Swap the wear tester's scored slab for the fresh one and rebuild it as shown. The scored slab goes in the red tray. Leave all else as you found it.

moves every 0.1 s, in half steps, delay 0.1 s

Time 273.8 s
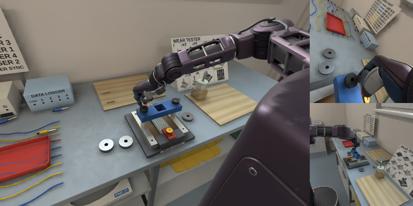C538 R494592364500600500407500537000t518537568i515539604m505537563r492533556l481533550e578523355

R519500451i500499500
R529502450i501496499
R534502462
R537504478i502487497
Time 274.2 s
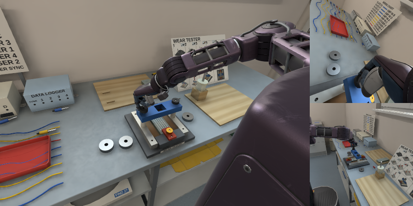C538 R496592356499600500407499537000t518537568i513554608m505537563r492533556l481533550e581524355

R530504502i501487497
R517502519i501492497
R498500530i499500500
R486498537i499502501
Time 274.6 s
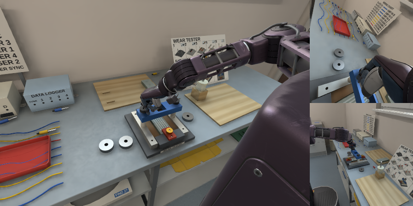C538 R502592355500600500407500537000t518537567i515538604m505537563r492533556l481533550e586525354

R476498541e474486503
R468498544i499506503e466484504
R462498534i498509504
R457500516i498511505
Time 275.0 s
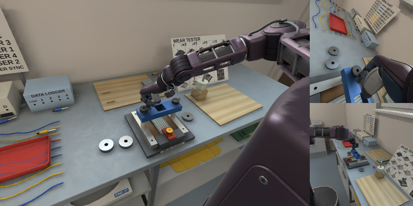C538 R500592363500600500407500538000t517536568i516530600m505537563r492533556l481533550e583523354

R470500496i498510504
R487500481i499505502
R504498466i500501500
R512498457i500499500
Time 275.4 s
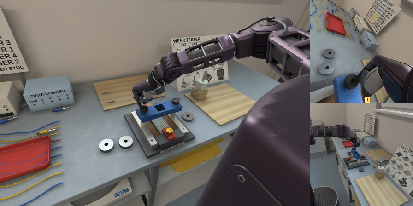C538 R494592364500600500407500537000t518537568i514542605m505537563r492533556l481533550e578523355

R519500453
R527500452i501496499
R534502460i502488497
R537502478i502482496
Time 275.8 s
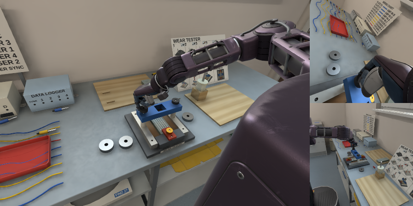C538 R496592357499600500407499537000t518537568i513555608m505537563r492533556l481533550e581524355

R530504502i502481495
R517500519
R498500530i499500500
R484498537i500501500
